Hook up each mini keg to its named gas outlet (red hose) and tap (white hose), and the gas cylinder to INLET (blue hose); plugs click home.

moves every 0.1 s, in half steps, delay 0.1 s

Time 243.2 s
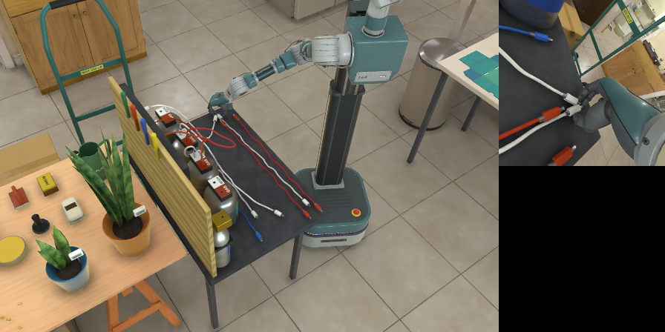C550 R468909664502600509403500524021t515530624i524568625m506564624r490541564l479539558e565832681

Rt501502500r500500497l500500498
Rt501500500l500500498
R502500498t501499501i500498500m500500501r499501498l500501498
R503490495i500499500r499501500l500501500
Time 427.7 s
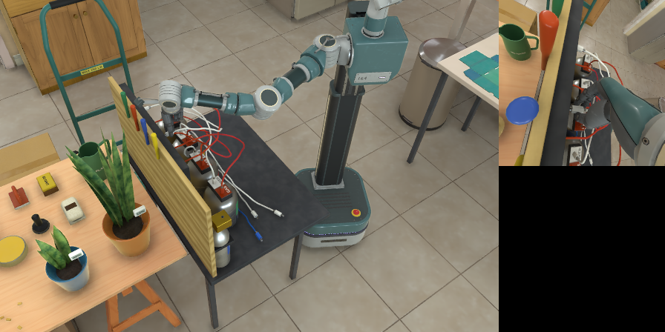C550 R434820548503596473482527595011t513532625i525555626m506560625r490543556l478542551e519786552

R500500502
R498500498
R493498495500500498500
R491498495
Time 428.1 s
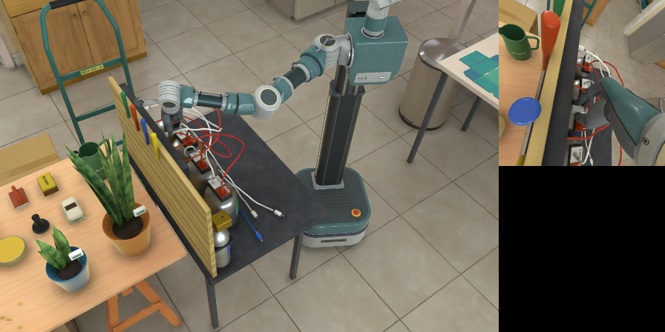C550 R433820547503596473482527595011t513532625i524556627m506560626r490543556l478542551e517785553

R491498497
Rt505520493i497487495m500490495
Rt507522493i497486495m500488495
Rt508524492i496485494m500486494
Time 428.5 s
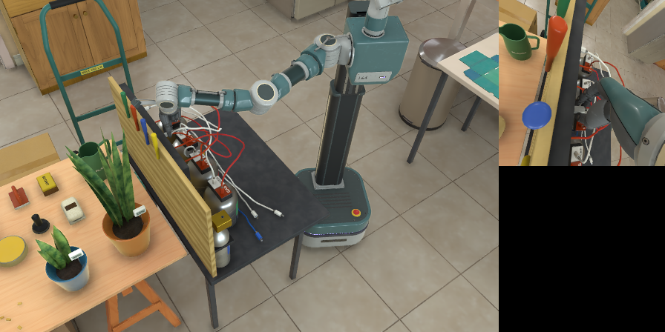C550 R432820547504596473483527595010t511533624i524556627m505562626r490543556l478542551e515784555

hold
Rt508523492
R497498494i497484494
R497498490
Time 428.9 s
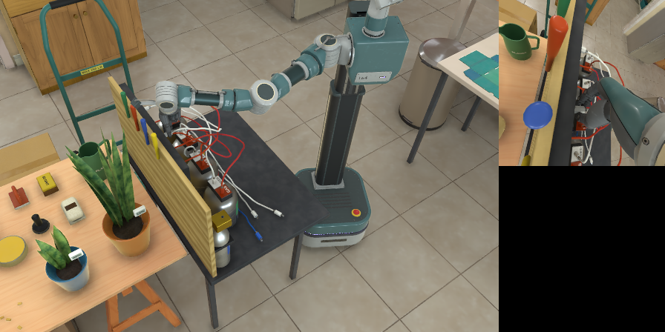C550 R432820547504596473483527595010t510533624i523556627m505562626r490543556l478542551e515784555

R495502491
R493506495t506523492m500487495
R491504497
R492500499
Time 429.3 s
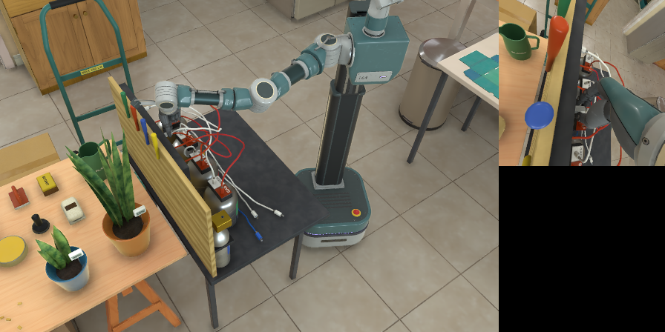C550 R432820547504596473483527595010t509534624i525555627m505563627r490543556l478542551e514783556

R495494497t510522492i496485494m501484493
R501490494t510522492
R506494497
R510498498
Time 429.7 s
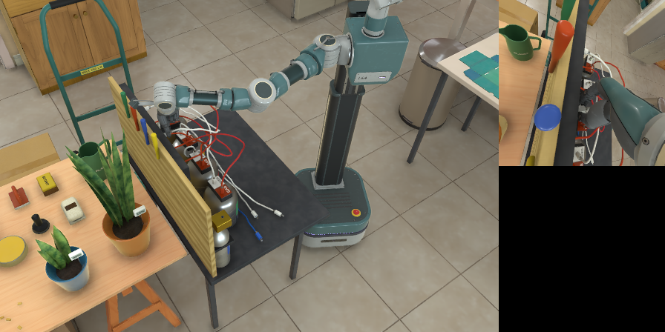C550 R431820547504596473483527595009t507535624i524554627m507564627r490543556l478542551e514783555

hold
hold
hold
hold
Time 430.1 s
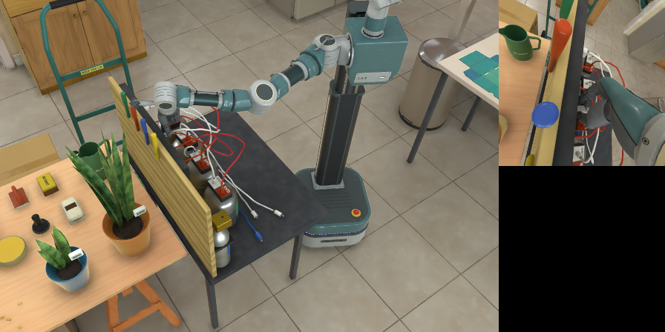C550 R431820546504596473483527595009t509535624i525555627m507563627r490543556l478542551e515783555

hold
R501498492t508526490i495483493m499483492
R498496486t509534485i494479491m498479490
R497494482t510534484i495477490m498478489
R500496486t511535483
R500500490
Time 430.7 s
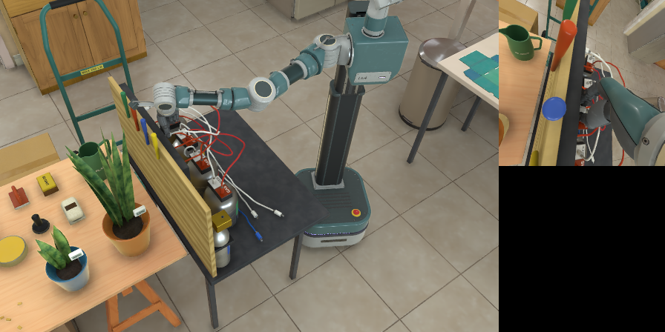C550 R430819544504596473483527595009t507535624i525556627m504563627r490543556l478542551e513781557

R499502496t511534484i493475489
R501502504
R502502510
R503502510
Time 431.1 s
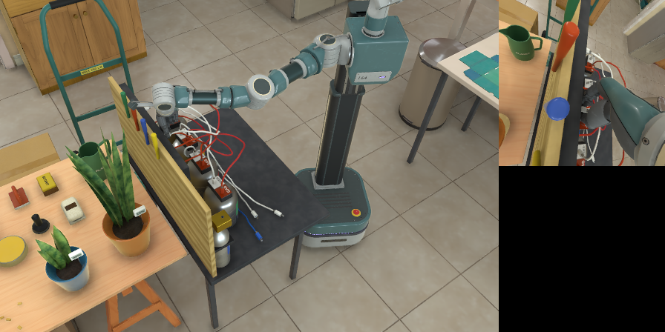C550 R430819545504596473483527595008t507535623i526555627m504563627r490543556l478542551e513781557

hold
hold
R504498501t510527489i494484493m501484492
R502498500t503510498i498495498m501494498
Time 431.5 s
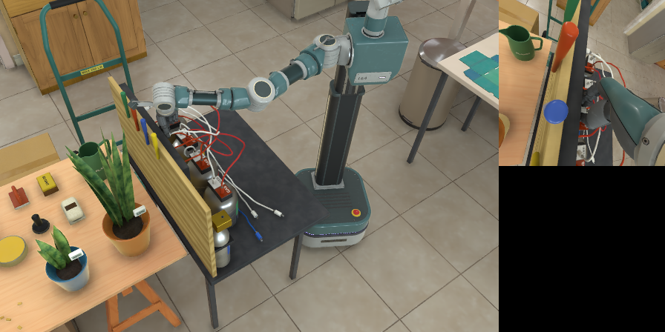C550 R430819545504596473482527595008t506535624i526554627m504562627r490543556l478542551e513782557

Rt500499500i500501500m499500500
R504500501500498502500i500501500m499501500
R509500505501486504500t501499500i500502500m499502500
R513502508501472506500t501499500i500502500m500503500
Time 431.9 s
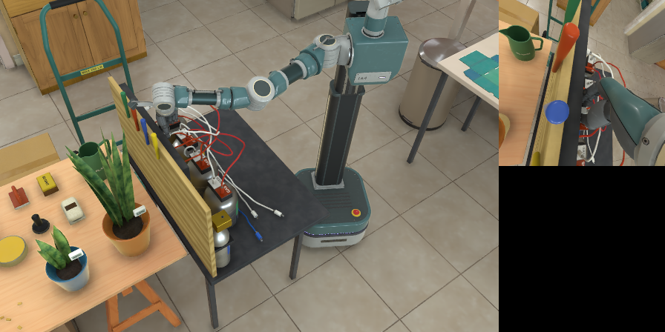C550 R430819545503596473481527594013t505532624i526556627m504564627r490543556l478542551e514783555

R518502511503464506500t502496499i500506499m500505499r500499501l500499501
R518502513503466506500t506495500i499510499m501502499r500499502
R512500510503478504500t507497501i498507499m502499499r500498506l501498505
Rt506501501i498503499m502496499r500499504l501499504
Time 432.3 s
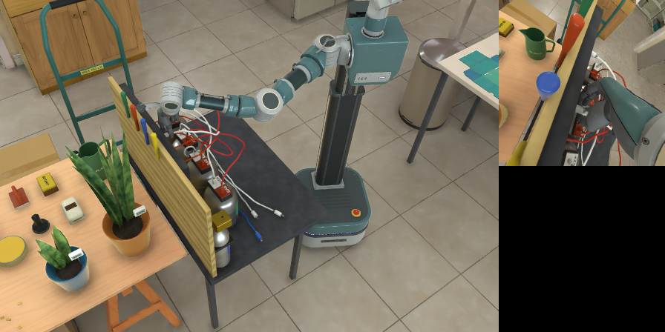C550 R433820547506597475458525587023t510528624i525564626m505568626r490542557l478541552e521790550

Ri499499499r500499506l501498504
Rt502502500i500499500r500499505l500500504
hold
Ri500498500m500497500r500500502l500500502
